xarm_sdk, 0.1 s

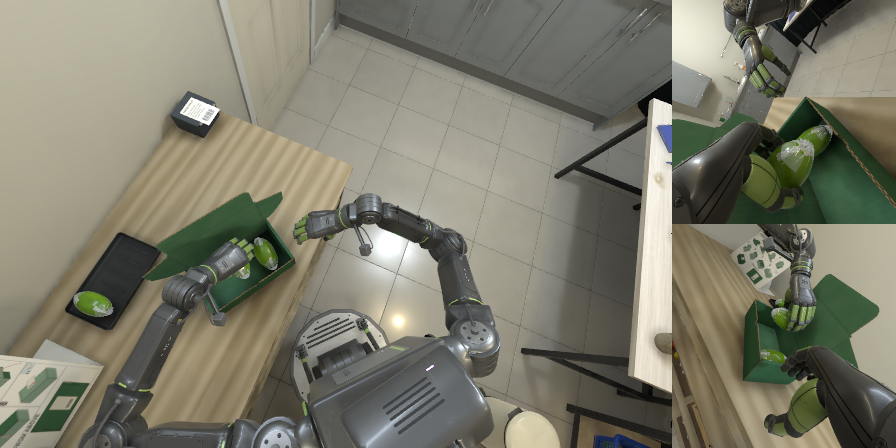R 448 -14 984, 6 20 -98, 25 95 21, 66, tips 15 6 124, 21 87 125, 4 88 126, -12 88 122, -28 90 109. L 471 208 987, 33 -2 -94, -23 97 -10, 52, tips 17 -9 125, 21 -75 126, 4 -77 125, -13 -75 121, -28 -72 109. Base. Camera 220 95 1885, 26 -20 -94, -40 -91 9
right.set_servo_cartesian([447.7, -14.4, 984.5, 168.0, 0.1, 165.1])
right.set_gripper_position(585)
right.move_thumb(14.6, 6.2, 124.2)
right.move_index(21.1, 87.1, 125.2)
right.move_middle(4.2, 87.5, 125.8)
right.move_ring(-12.3, 87.9, 121.8)
right.move_little(-27.7, 89.8, 109.1)
left.set_servo_cartesian([471.2, 208.4, 986.9, -174.0, 18.5, -165.0])
left.set_gripper_position(463)
left.move_thumb(16.6, -8.5, 124.7)
left.move_index(20.7, -75.0, 125.8)
left.move_middle(4.1, -76.6, 125.4)
left.move_ring(-12.8, -74.6, 121.0)
left.move_little(-27.7, -72.1, 109.2)
base.move(0.0, 0.0, 0.0)

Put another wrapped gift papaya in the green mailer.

right.set_servo_cartesian([447.8, -14.3, 984.4, 168.0, 0.1, 165.1])
right.set_gripper_position(588)
right.move_thumb(14.7, 5.5, 124.4)
right.move_index(20.7, 87.1, 125.4)
right.move_middle(4.2, 87.3, 125.8)
right.move_ring(-12.2, 88.0, 121.8)
right.move_little(-28.0, 89.5, 109.0)
left.set_servo_cartesian([472.1, 208.2, 955.7, -174.1, 18.5, -165.0])
left.set_gripper_position(334)
left.move_thumb(15.6, -22.5, 123.7)
left.move_index(21.0, -65.8, 123.8)
left.move_middle(4.2, -73.2, 124.0)
left.move_ring(-12.7, -73.4, 121.1)
left.move_little(-27.7, -71.9, 109.2)
base.move(-0.1, 0.1, 0.0)
